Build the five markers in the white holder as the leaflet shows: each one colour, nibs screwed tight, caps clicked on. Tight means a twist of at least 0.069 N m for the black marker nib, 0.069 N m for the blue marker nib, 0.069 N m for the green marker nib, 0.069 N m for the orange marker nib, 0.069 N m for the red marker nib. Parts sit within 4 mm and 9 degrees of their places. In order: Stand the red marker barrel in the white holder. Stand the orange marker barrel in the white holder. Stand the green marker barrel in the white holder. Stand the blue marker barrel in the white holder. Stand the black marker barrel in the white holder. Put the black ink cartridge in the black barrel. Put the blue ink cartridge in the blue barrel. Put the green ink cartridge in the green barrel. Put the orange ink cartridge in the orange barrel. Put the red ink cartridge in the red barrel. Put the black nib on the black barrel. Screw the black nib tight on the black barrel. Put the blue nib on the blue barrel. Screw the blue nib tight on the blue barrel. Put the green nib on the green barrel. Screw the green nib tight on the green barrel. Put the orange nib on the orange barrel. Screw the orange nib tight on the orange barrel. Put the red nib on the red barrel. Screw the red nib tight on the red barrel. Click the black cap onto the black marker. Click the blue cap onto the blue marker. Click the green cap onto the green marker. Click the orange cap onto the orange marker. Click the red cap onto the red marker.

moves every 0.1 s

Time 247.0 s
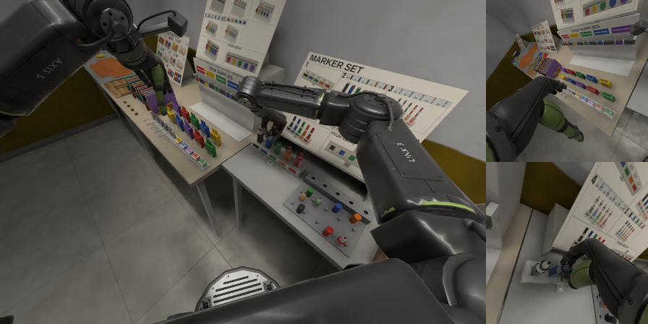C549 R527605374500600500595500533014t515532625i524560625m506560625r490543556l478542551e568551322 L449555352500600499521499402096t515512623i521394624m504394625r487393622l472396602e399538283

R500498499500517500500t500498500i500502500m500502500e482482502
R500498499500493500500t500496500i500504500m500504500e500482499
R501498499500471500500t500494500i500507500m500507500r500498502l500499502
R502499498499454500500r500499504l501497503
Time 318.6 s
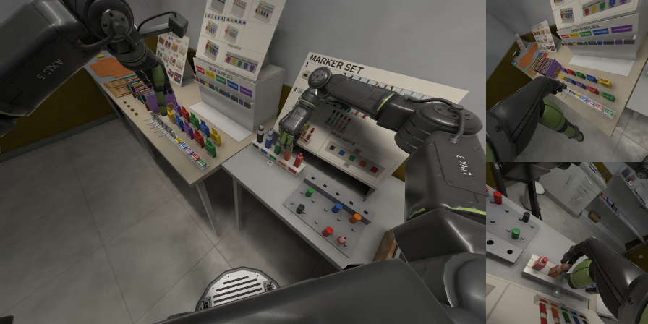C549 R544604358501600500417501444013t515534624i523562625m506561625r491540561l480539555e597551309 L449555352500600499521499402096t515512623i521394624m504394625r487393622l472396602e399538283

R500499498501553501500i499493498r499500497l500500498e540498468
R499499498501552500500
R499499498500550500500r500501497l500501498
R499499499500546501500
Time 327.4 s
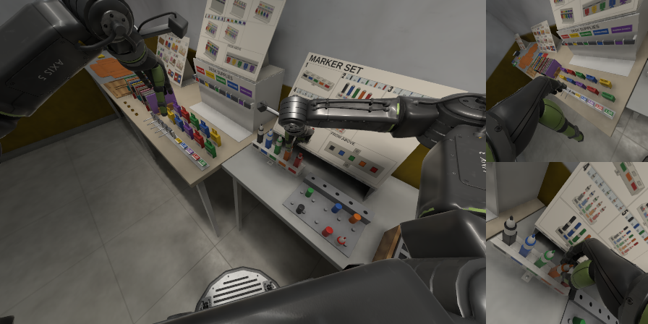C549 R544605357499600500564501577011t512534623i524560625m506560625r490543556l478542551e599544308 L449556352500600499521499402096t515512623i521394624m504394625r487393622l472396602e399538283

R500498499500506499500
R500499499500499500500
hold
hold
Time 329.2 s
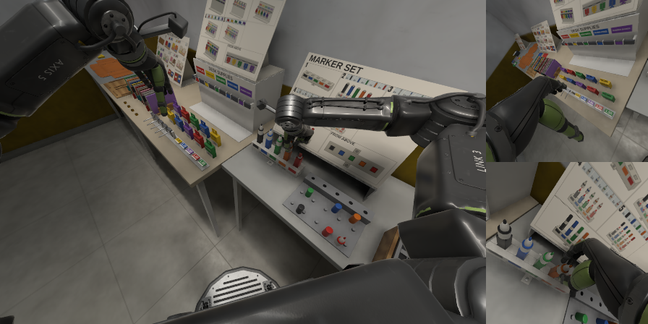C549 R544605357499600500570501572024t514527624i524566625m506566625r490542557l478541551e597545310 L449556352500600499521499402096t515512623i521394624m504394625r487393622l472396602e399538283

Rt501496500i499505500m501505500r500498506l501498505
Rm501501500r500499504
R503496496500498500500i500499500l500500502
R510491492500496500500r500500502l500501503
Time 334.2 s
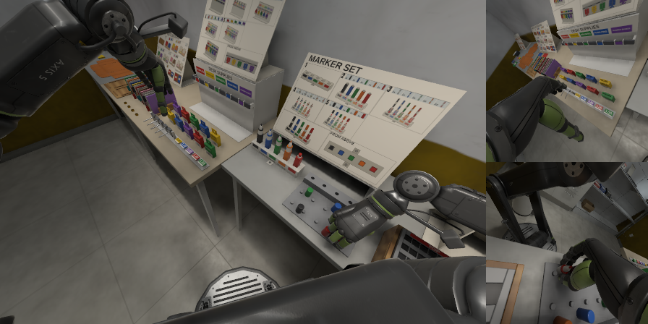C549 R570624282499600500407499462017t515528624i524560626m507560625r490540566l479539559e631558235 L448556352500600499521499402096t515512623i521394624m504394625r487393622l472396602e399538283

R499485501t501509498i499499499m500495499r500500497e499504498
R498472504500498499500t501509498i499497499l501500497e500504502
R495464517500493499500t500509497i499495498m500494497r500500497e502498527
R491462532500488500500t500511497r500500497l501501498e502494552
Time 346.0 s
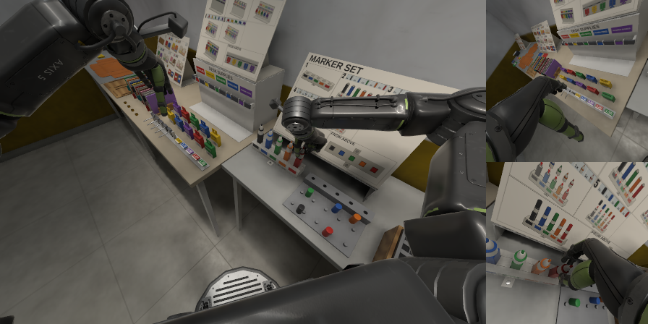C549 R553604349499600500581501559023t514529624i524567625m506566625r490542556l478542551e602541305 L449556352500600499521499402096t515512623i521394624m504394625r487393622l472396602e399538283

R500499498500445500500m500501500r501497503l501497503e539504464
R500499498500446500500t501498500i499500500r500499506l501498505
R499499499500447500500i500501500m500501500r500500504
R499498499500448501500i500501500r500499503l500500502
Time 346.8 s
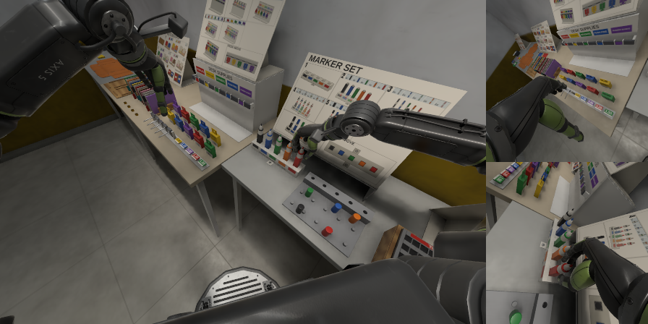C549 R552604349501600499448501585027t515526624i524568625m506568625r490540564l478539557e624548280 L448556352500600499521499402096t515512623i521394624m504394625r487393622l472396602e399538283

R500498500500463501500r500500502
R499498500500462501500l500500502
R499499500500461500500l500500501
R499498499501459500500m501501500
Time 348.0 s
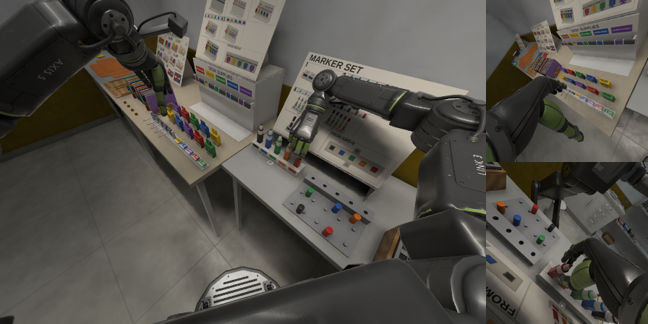C549 R553604349499600500452500412022t515529624i524565625m506566625r490540566l479539559e598547309 L448556352500600499521499402096t515512623i521394624m504394625r487393622l472396602e399538283

R500498499500481499500t500504500i500495500m500496500
R500499499500493499500t500504500i500495500m500496500
Rt500504500i500495500m500496500
Rt500502500i500499500m500499500
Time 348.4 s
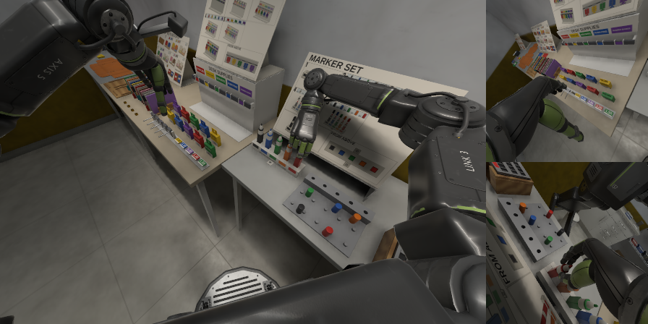C549 R553604349500600500468500405016t515531625i524561626m506562625r490540566l479539559e594547311 L449555352500600499521499402096t515512623i521394624m504394625r487393622l472396602e399538283

R500499499500501499500t501508498i499497499m500498499r500500499l500500499
R500499499501511499500t501514495i498495498m499495498r500500497l501500497
R500500499501525500500t502517494i498493497m499493497
R500500498500538500500t501515495i499492497r500500497l501501497e524501483
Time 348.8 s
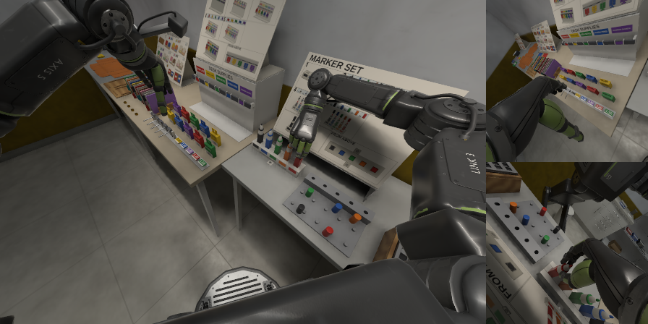C549 R553604349501600500451501413013t515534624i523562625m506562625r490540564l479539557e598548309 L449555352500600499521499402096t515512623i521394624m504394625r487393622l472396602e399538283

R500499498500548500500t502515495i499490497m500492497r500500497l501500497
R500499498500552500500l500500498
R500499498500552501500r500500497l500500498e535500464
R499499498501553501500
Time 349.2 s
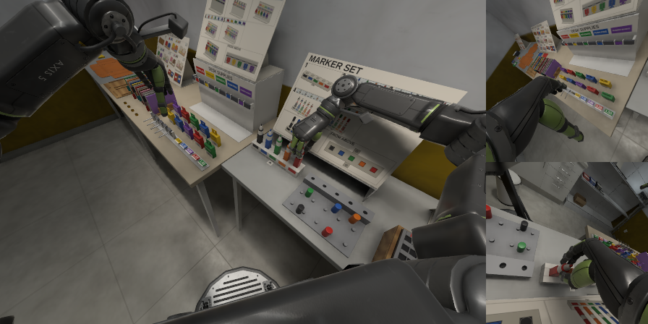C549 R553604349501600499405501470013t515534624i524561625m506562625r490540560l479539554e612548296 L449556352500600499521499402096t515512623i521394624m504394625r487393622l472396602e399538283

R499499498501553500500i498492497r500501497l500501498
R499499499501549500500
R499499499501543501500
R499499499500540501500r500501499l500501499
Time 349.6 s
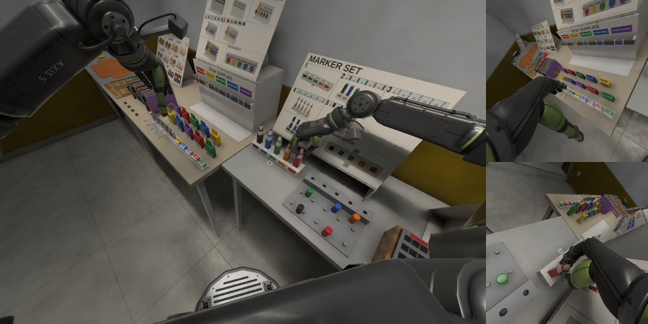C549 R553604349500600500409500542013t515534624i524561625m506561625r490541558l479540552e622549283 L448556352500600499521499402096t515512623i521394624m504394625r487393622l472396602e398538283

R499499498500538500500
R499500498500537500500e502498494
R499500499500537500500r499501499l500501499
R499499499500538500500
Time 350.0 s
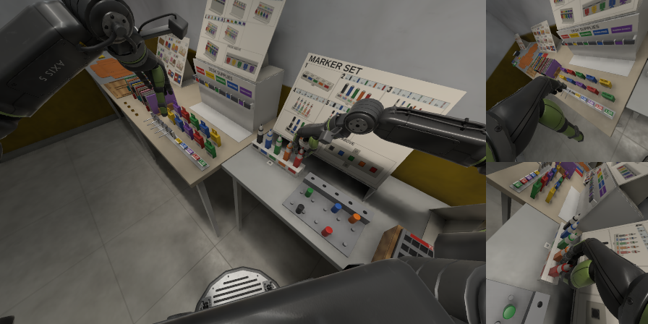C549 R553604349500600499446501584013t515534624i524561625m506561625r490542557l478541551e624549279 L448556352500600499521499402096t515512623i521394624m504394625r487393622l472396602e399538283

R499499499500539500500
R499499500500543500500
R499499500500547499500
R499499500500550499500e473490538
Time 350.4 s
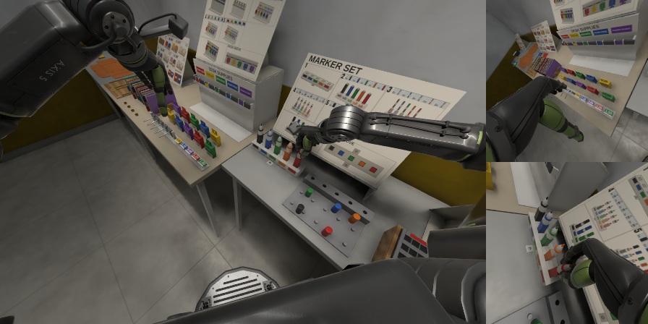C549 R552605349499600499508501600013t515534624i524561625m506561625r490542556l478542551e619547288 L448556352500600499521499402096t515512623i521394624m504394625r487393622l472396602e399538283

R499499500500552499500
R499499499500554499500
R499499499500554499500e460493537
R499499499500549499500t501508498i499495499m500496499e462489530
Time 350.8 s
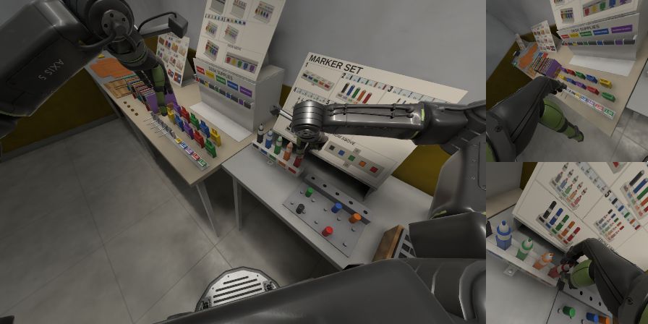C549 R552604349499600500577501564013t515534624i524561625m506561625r490542556l478542551e604543304 L449556352500600499521499402096t515512623i521394624m504394625r487393622l472396602e399538283

R499499499500539499500t500501500i500499500m500499500e470491521
R500499499499522500500t500498500i500502500m500502500
R500499498499498500500t500496500i500504500m500504500
R500499498500476500500t501494500i500506500m500506500r500499502l500499501
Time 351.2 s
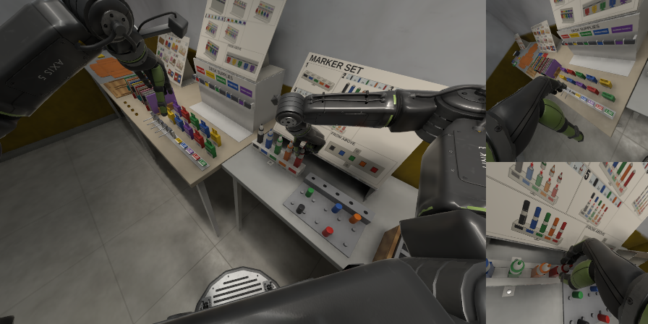C549 R553604349499600500593501537018t514531624i524563625m506564625r490542556l478542551e597541309 L449556352500600499521499402096t515512623i521394624m504394625r487393622l472396602e399538283

R500499498500459500500t501494500i500506500m500505500r500500504l500498504
R500499498500449500500t501497500i500503500m500502500r500499503l501497504e534500471
R500499499500446500500t500499500r500499506l501499505
R500499499500446500500
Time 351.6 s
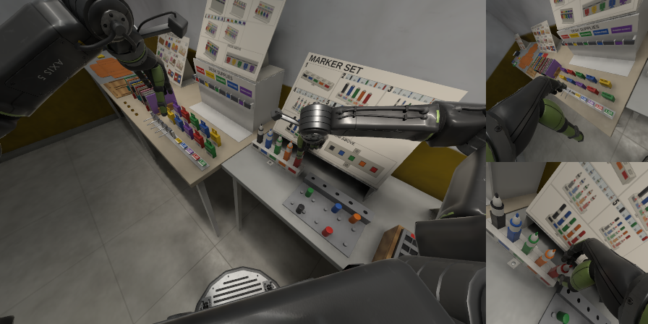C549 R552604349500600499546501589027t515526624i524568625m506568625r490541561l478539555e611542297 L449556352500600499521499402096t515512623i521394624m504394625r487393622l472396602e399538283

R500499499500447501500i499500500r500500504l500500503
R500498499500449501500r500500502
R500498499501455501500r500500502l500500502
R499498499501459501500
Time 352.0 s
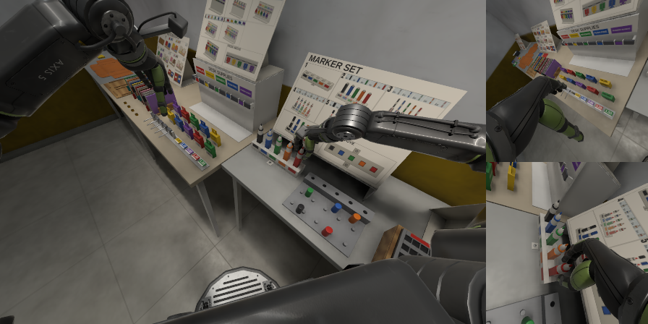C549 R552604349500600499473501596027t515526624i523568625m506568625r490540565l478539558e622547282 L448556352500600499521499402096t515512623i521394624m504394625r487393622l472396602e398538283

R499499500500460501500l501500501e505499489
R500499500500461501500
R500497500500463501500
R500498500500463500500
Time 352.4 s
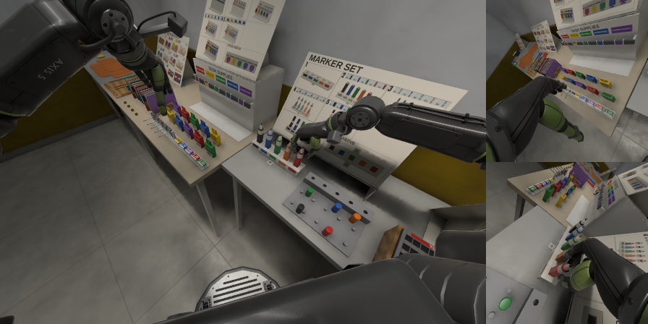C549 R553604349500600499424501566027t515526624i523568625m506568625r490540566l479539559e623547280 L448555352500600499521499402096t515512623i521394624m504394625r487393622l472396602e399538283

R500498500501460500500
R498498499500458501500m501501500e488506522
R497499497500453500500
R498499499500448500500
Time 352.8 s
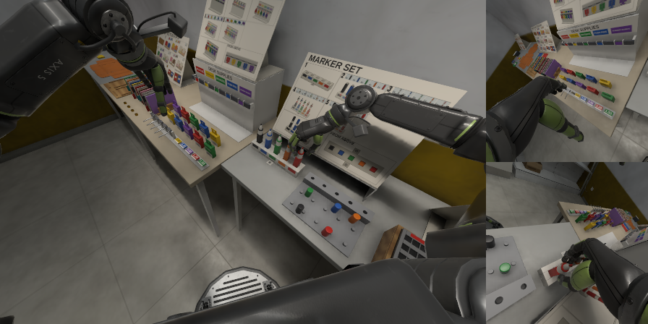C549 R553604349500600499400500508028t515526624i523568625m506568625r490540566l479539559e618549289 L448555352500600499521499402096t515512623i521394624m504394625r487393622l472396602e398538283

R499499500500445500500
R499499499500445500500e464499539
R499499499500446499500
R499498499501448499500t500505500i500495500m500495500e462493531
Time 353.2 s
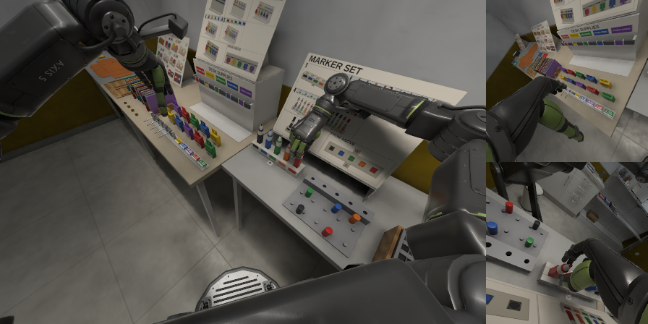C549 R553605349500600500427500432028t515526624i523568625m507568625r490540566l479539559e604550304 L448556352500600499521499402096t515512623i521394624m504394625r487393622l472396602e399538283

R500499499500457499500
R500498499500469498500t500505500i500495500m500495500
R500499499500484498500t500504500i500495500m500495500
R500499499500495499500t500504500i500495500m500495500
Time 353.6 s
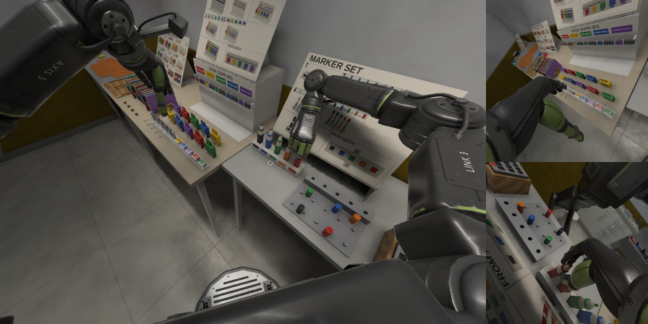C549 R553605349500600500467500406017t515531625i523562626m507562626r490540566l479539559e595548311 L449556352500600499521499402096t515512623i521394624m504394625r487393622l472396602e399538283

R501499499t500500499i500499500m500494500
Rt500506498i500498499m500498499
Rt501513496i499495498m499497497r500500497l500500498
hold
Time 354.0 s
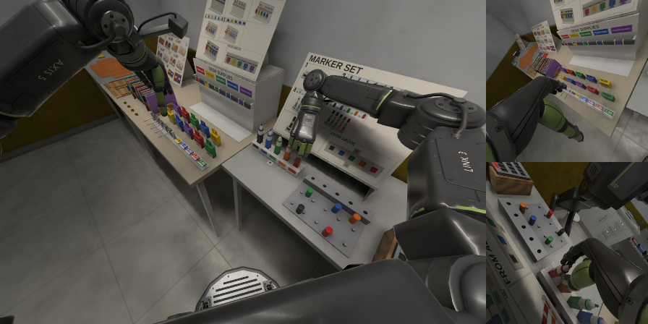C549 R553605349500600500468500405015t515531624i524561625m506560625r490540565l479539559e594548311 L449556352500600499521499402096t515512623i521394624m504394625r487393622l472396602e399538283

R499498499501507500500m500496498r500500497l501500497
R499498498501520500500m500495498r500500497
R500499498500534500500i499494498l501501498e521499485
R501499499500545500500t502511497m500494498r500500497l500500498
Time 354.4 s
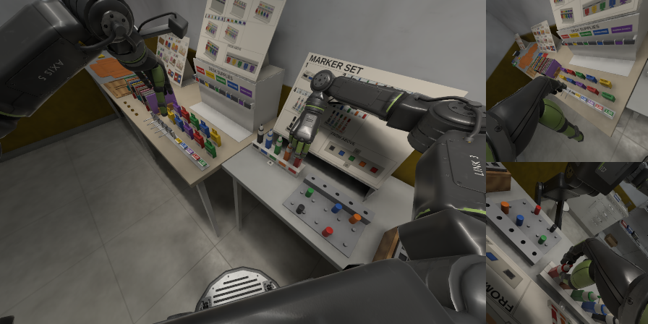C549 R553605349501600500442500419014t514532624i523561625m506561625r490540562l479540556e600548308 L449556352500600499521499402096t515512623i521394624m504394625r487393622l472396602e399538283

R500499499500551500500t502513496l500500498
R500499498501553500500t502515496i499493498m500493498r500501497l500500498e536501465
R500499498501554500500t503515495m499493497l500501498
R500498498501553501500m499492497r500501497l500501498
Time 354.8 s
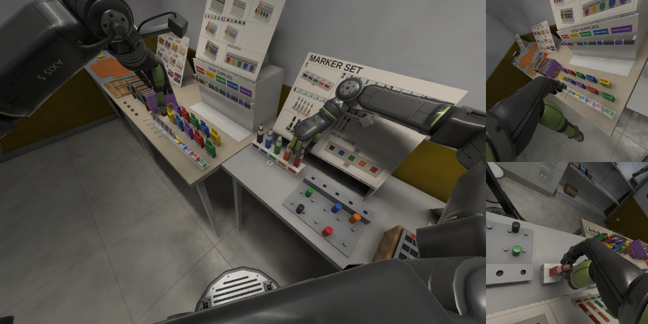C549 R553604349501600499401501485013t515533624i524561625m506561625r490541559l479540553e615548293 L448556352500600499521499402096t515512623i521394624m504394625r487393622l472396602e399538283

R499498498501549501500r500501498l500501498
R499499499500545501500e516499474
R499499499500541500500
R499499498501538500500t502514496i498492497r500501499l500501499
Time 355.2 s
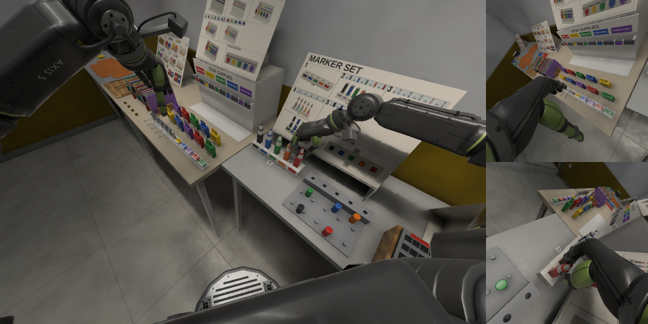C549 R553605349500600499414501551013t515533624i524561625m506561625r490542557l478541551e623548282 L448556352500600499521499402096t515512623i521394624m504394625r487393622l472396602e399538283

R499499498501537500500
R499499498500538500500
R499499499500538500500
R499499499500539500500
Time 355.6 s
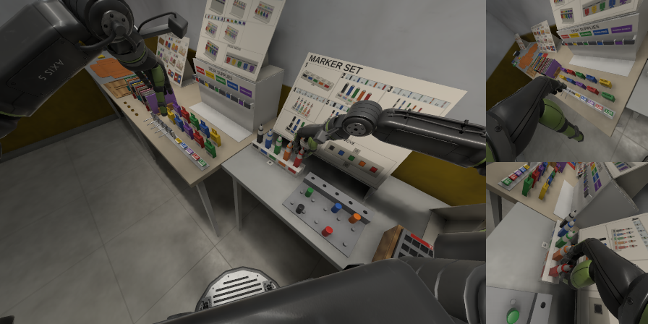C549 R552605349499600499455500589013t515532624i523560625m506560625r490542556l478542551e624549280 L448556352500600499521499402096t515512623i521394624m504394625r487393622l472396602e399538283

R499498500500541500500
R499498500500546499500e481491530
R498499499500550499500
R499498499500552500500
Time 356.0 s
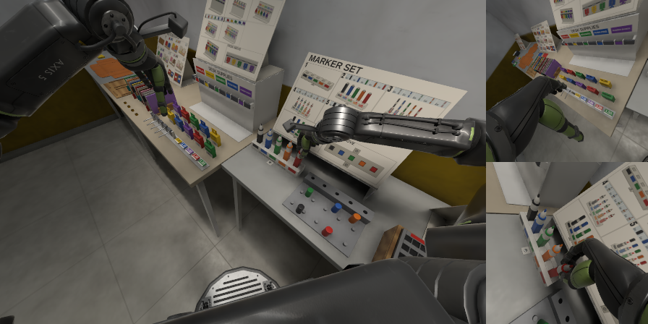C549 R552605349499600499521501598013t515532624i523560625m506560625r490542556l478542551e616546291 L448556352500600499521499402096t515512623i521394624m504394625r487393622l472396602e399538283

R499499499500553500500e462491541
R499499500500554499500
R499498499499552499500t501511497i500495499m500496498e461493533
R499498499499542499500t500503499i500499499m500499499e469490523
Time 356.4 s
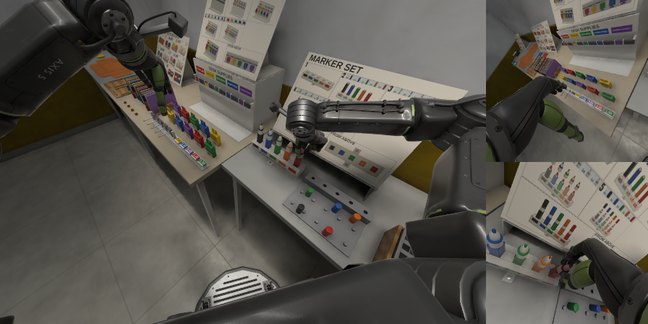C549 R552605349499600500585501553013t515532624i523560625m506560625r490542556l478542551e601543306 L449555352500600499521499402096t515512623i521394624m504394625r487393622l472396602e399538283

R499498499499528499500t500499500i500501500m500501500
R500499498499506500500t500496500i499503500m500503500
R500499498500482500500t501495500i500505500m500506500
R500499498500463500500t501494500i500507500m500507500r500498503l500499501
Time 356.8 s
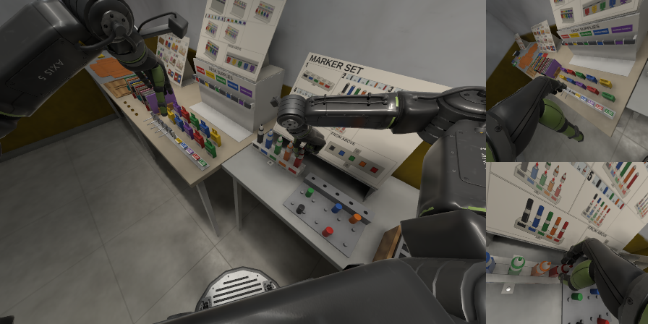C549 R553605349499600500592501538018t515530624i523563625m506563625r490542556l478542551e599542308 L449556352500600499521499402096t515512623i521394624m504394625r487393622l472396602e399538283

R500499498500451500500t500497500i500504500m500504500r500498506l501498505e533499473
R500499499500447500500i500502500r500499505l500498504
R500499499500446500500r500500503l501498506
R500499499500446500500r500500502
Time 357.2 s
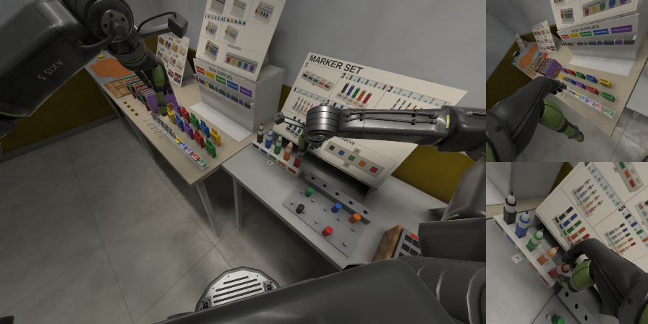C549 R552605349500600499543501590028t515526624i523568625m506568625r490541561l478540555e614543294 L449556352500600499521499402096t515512623i521394624m504394625r487393622l472396602e399538283

R500498499500448501500r500500502l501500504
R500498499500453501500r500500502l500500502e521507468
R500499499500457501500r500500502
R499499499500460501500r500500502
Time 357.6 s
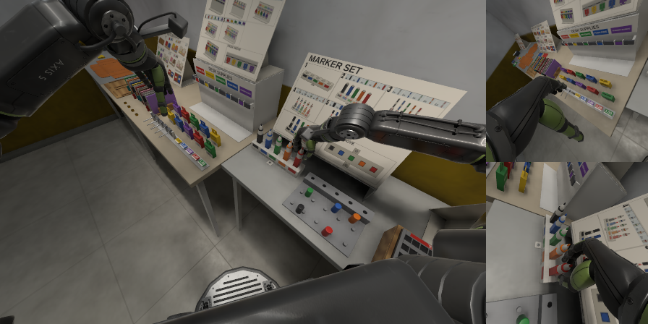C549 R552605349501600498463502593028t515526624i523568625m506568625r490541564l479539559e623547281 L448556352500600499521499402096t515512623i521394624m504394625r487393622l472396602e398538283

R499498500500461501500r500500502
R500498500500463501500
R500498500501463501500
R499498500501462501500
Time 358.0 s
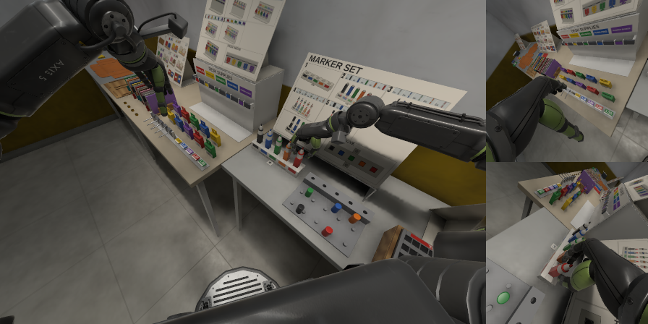C549 R553605349501600499422501563027t515526624i523568625m506568625r490541566l478539559e623548281 L448556352500600499521499402096t515512623i521394624m504394625r487393622l472396602e399538283

R499498499500461501500
R497499498500456500500
R497500499500450499500m501502500
R499499499500447499500m501501500
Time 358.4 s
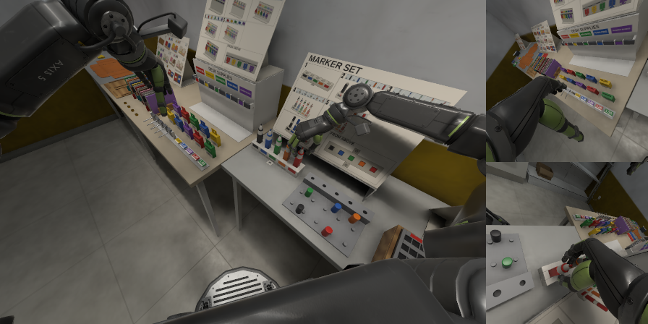C549 R553605349500600500400500495027t515526624i523568625m506568625r490541566l478539559e616548292 L448556352500600499521499402096t515512623i521394624m504394625r487393622l472396602e398538283

R500499499500445500500
R500499499500445500500
R499499499500446499500t500501500m500499500e460494534
R499498499500454499500t500505500i500496500m500495500
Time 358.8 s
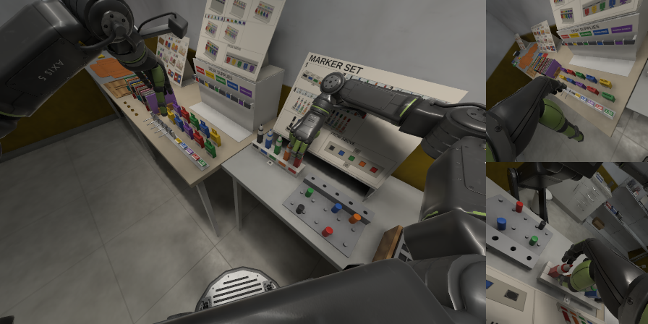C549 R553605349499600500436500423027t515526624i523568625m507568625r490541566l478539559e601548306 L448556352500600499521499402096t515512623i521394624m504394625r487393622l472396602e399538283

R500497499500464499500
R500499499500477499500t500504500i500496500m500495500
R500499499t500504500i500496500m500495500
Rt500504500i500496500m500495500
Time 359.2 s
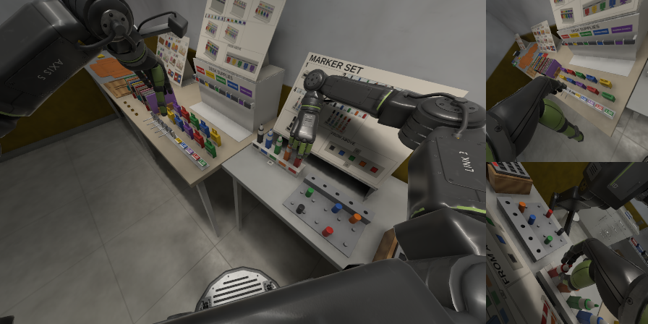C549 R553604349500600500468500405017t515531624i523563625m507562625r490541566l478539559e595548311 L449556352500600499521499402096t515512623i521394624m504394625r487393622l472396602e399538283

Rt500499500i500496500m499500500
Rt500504499i500499500m499498499
Rt501510497i500498499m499496498r500500498l500501499
Rt502514496i499496499m500494498r500500497l501500497
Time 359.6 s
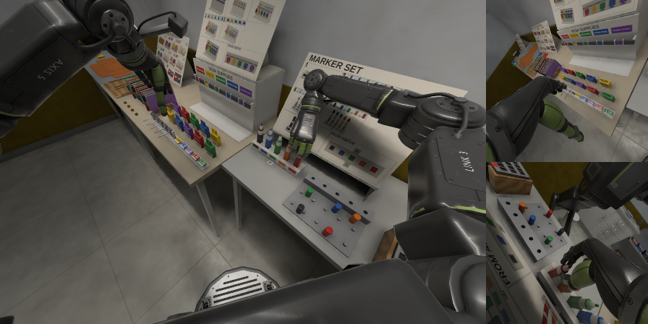C549 R553604349500600500467500405015t515531624i524562625m506561625r490541565l478539559e595548311 L449555352500600499521499402096t515512623i521394624m504394625r487393622l472396602e399538283

R500499499500504500500t502514496i499494498m500493498l501501497
R500499498500510500500t502517494i498491497m500492496r500500497
R500499498501518500500m500491496r500500497l501500498
R500499499501526499500t502518494i498490497m500490496l500500498e516497488
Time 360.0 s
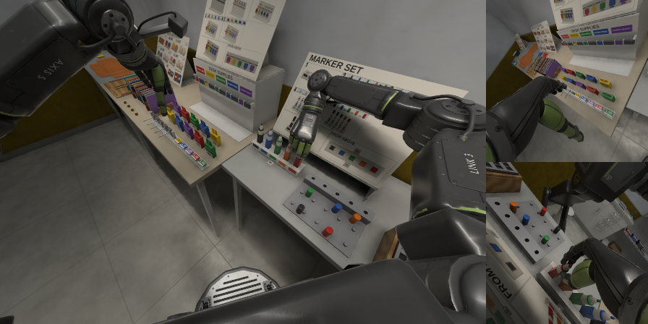C549 R553605349500600500453500412013t515533624i523562625m506560625r490541562l479540556e598548309 L449556352500600499521499402096t515512623i521394624m504394625r487393622l472396602e399538283

R500499499500534500500t502519493r500500497l500500498
R500499498500540500500t502522492i498488496m499489495l500500498
R500499498500544500500t503525490i498487495m499488494r499501497l500501498
R500499498500545500500m499487494l500501498e530499469
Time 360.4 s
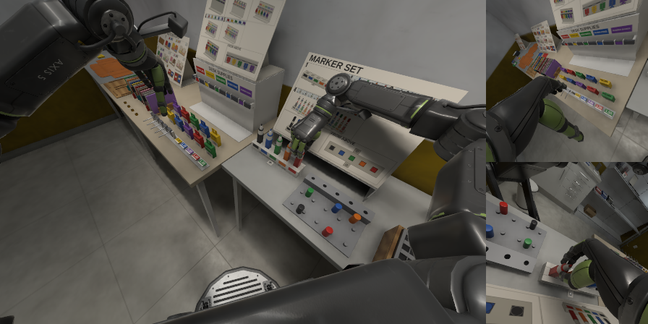C549 R553605349501600499412501453012t515533624i523561625m506560625r490541559l479540553e609548300 L449556352500600499521499402096t515512623i521394624m504394625r487393622l472396602e399538283

R500499499501545500500t503525490
R500499499501545500500r500501498l500501499
R499499498501545501500
R499499498501544500500
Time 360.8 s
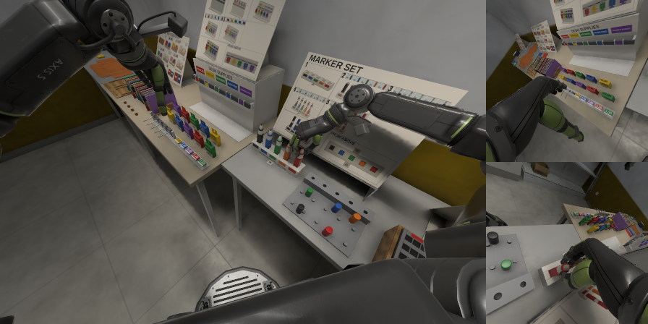C549 R553604349501600499401501510012t515533624i523561625m505560625r490542557l478541552e620548287 L448555352500600499521499402096t515512623i521394624m504394625r487393622l472396602e399538283

R499499498500542500500
R499499498500539500500e508498485
R499499499500538500500
R499499499500537500500
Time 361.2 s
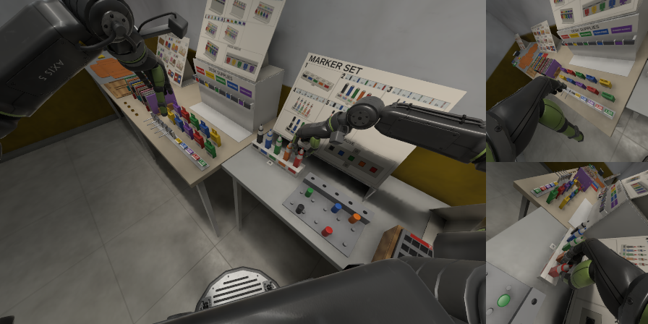C549 R553605349500600499430501571012t515534624i523561625m505560625r490542556l478542551e624549280 L448556352500600499521499402096t515512623i521394624m504394625r487393622l472396602e399538283

R499499498500537500500
R499499499501532500500
R499499499501525500500
R499499499500520500500r500501500l500500499
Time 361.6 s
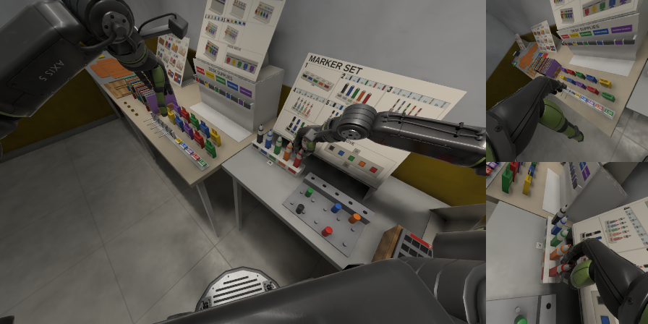C549 R552605349499600499470500595012t515534624i523561625m505560625r490542556l478542551e623549281 L448556352500600499521499402096t515512623i521394624m504394625r487393622l472396602e399538283

R499499499500519500500t503517494i499491497m500491496e493494511
R499499499500519499500
R499499499500518499500t503518494
R499499500500518500500i498491497
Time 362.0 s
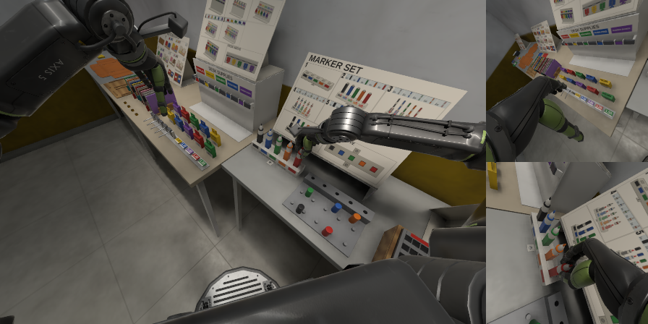C549 R552605349500600500498500600012t515533624i524561625m505559625r490543556l478542550e620546286 L448556352500600499521499402096t515512623i521394624m504394625r487393622l472396602e399538283

R499499499500518500500
R499499499500518500500t503520493i498490497m500491496
R499499499500519500500
R500499499500519500500t504521492i498490496m500490495
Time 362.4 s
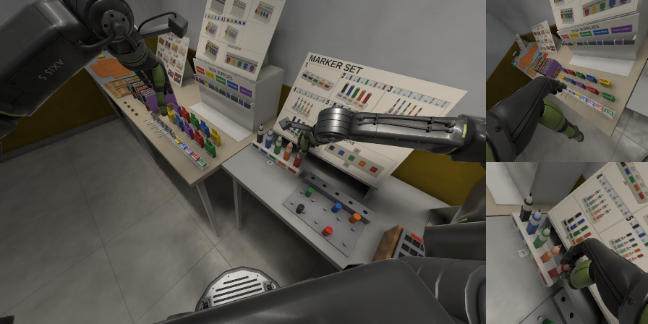C549 R552605349499600500526501597012t513533624i524560625m506560625r490543556l478542550e616545292 L448556352500600499521499402096t515512623i521394624m504394625r487393622l472396602e399538283

R500499499500518499500t506524491i497489496m500489495
R499499499500515499500t507525490i497488495m500488494
R499498499500510500500e491495509
R500498499500507500500t508525490
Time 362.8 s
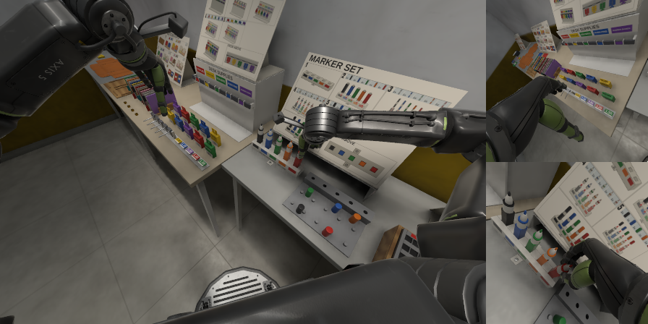C549 R552605349499600500546501589012t512533624i524560625m506560625r490543556l478542550e612544297 L449556352500600499521499402096t515512623i521394624m504394625r487393622l472396602e399538283

R500499499500500500500t509526490
hold
hold
hold
hold
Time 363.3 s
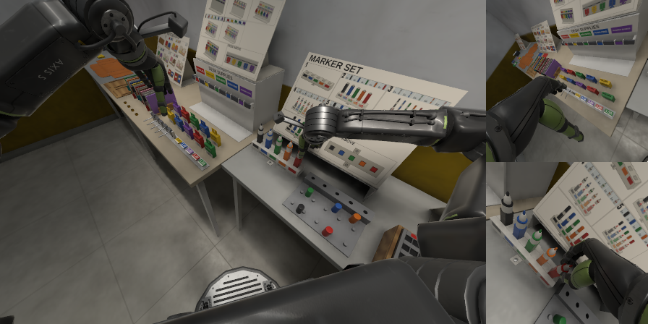C549 R552605349499600499546501589012t513533624i524560625m506560625r490543556l478542550e612544297 L448555352500600499521499402096t515512623i521394624m504394625r487393622l472396602e399538283

R499499499500501500500
R499499499500505500500t510526489
R499498499500508500500
R499498499500508500500
